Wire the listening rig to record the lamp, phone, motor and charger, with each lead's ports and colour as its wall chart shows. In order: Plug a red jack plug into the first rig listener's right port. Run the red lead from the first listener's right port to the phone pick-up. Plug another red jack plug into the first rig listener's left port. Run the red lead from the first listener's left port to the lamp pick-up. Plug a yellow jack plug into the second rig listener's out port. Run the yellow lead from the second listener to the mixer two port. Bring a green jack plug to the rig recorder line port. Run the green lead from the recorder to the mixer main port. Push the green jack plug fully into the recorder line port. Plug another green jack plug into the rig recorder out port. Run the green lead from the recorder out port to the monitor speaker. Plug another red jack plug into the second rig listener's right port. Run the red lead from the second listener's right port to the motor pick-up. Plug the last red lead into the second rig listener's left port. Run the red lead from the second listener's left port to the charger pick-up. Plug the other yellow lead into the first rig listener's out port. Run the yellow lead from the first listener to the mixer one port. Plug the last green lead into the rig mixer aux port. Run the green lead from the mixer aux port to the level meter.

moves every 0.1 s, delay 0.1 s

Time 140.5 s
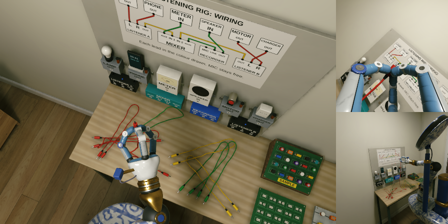C568 R479688316477477594594471516005t500488633i505503627m490509633e437696199

R460546517482492507500e498501499
R461545517482492505500t500506496m506492493e500498502
R462545518481493505500e504496505
R464546520480494503500e508494509
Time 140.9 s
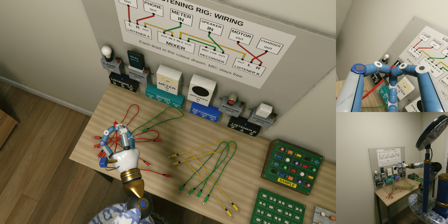C568 R461709324467499594594487533005t500488633i505503627m490509633e436696198

R467547524480495502500
R473547530480498500500
R479547535480502498500
R487545539482505497500
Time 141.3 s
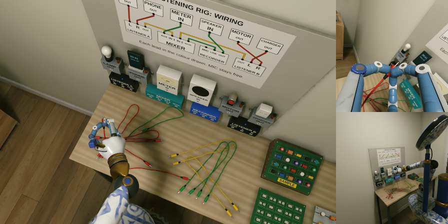C568 R447731335462526589592501539005t500488633i505503627m490509633e442692205

R493544542483507496500
R498543546485509495500
R500541547487510494500
R501539543490511494500
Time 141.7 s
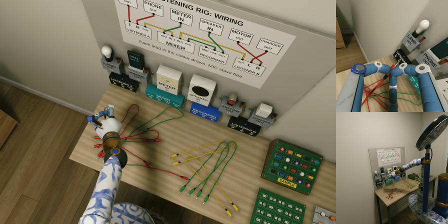C568 R445752354474549583596503528005t500488633i505503627m490509633e454687225

R501535541493511494500
R501536541494510494500
R502540544494510494500
R503541545495511493500e512527564
